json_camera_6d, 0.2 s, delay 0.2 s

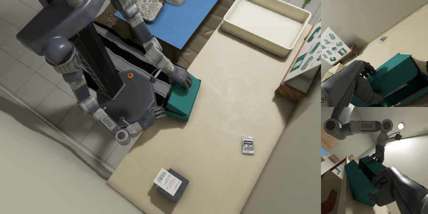R 2 32 1198, 76 -12 64, 35 -76 -55, 21, tips 15 30 125, 21 68 126, 4 64 125, -13 65 122, -27 67 110. L 100 -109 1177, 15 38 91, -92 -28 27, 61, tips 15 -8 125, 21 -84 125, 4 -84 125, -13 -85 121, -27 -87 109. Base. Camera 1194, -7 -36 -93
{"right": {"position": [0.002, 0.032, 1.198], "rotation": [-0.557, -0.639, 0.531, 0.345, -0.759, -0.551], "gripper": 0.021, "thumb": [0.015, 0.030, 0.125], "index": [0.021, 0.068, 0.126], "middle": [0.004, 0.064, 0.125], "ring": [-0.013, 0.065, 0.122], "little": [-0.027, 0.067, 0.110]}, "left": {"position": [0.100, -0.109, 1.177], "rotation": [-0.354, 0.882, -0.312, -0.924, -0.277, 0.265], "gripper": 0.061, "thumb": [0.015, -0.008, 0.125], "index": [0.021, -0.084, 0.125], "middle": [0.004, -0.084, 0.125], "ring": [-0.013, -0.085, 0.121], "little": [-0.027, -0.087, 0.109]}, "base": [0.000, 0.000, 0.000]}

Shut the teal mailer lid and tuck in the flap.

{"right": {"position": [0.004, 0.033, 1.207], "rotation": [-0.562, -0.635, 0.530, 0.358, -0.765, -0.536], "gripper": 0.006, "thumb": [0.015, 0.029, 0.125], "index": [0.021, 0.050, 0.121], "middle": [0.004, 0.064, 0.125], "ring": [-0.013, 0.065, 0.122], "little": [-0.027, 0.067, 0.110]}, "left": {"position": [0.090, -0.105, 1.203], "rotation": [-0.347, 0.883, -0.315, -0.869, -0.175, 0.464], "gripper": 0.046, "thumb": [0.015, -0.013, 0.124], "index": [0.021, -0.080, 0.125], "middle": [0.004, -0.080, 0.124], "ring": [-0.013, -0.085, 0.121], "little": [-0.027, -0.087, 0.109]}, "base": [0.000, 0.000, 0.000]}
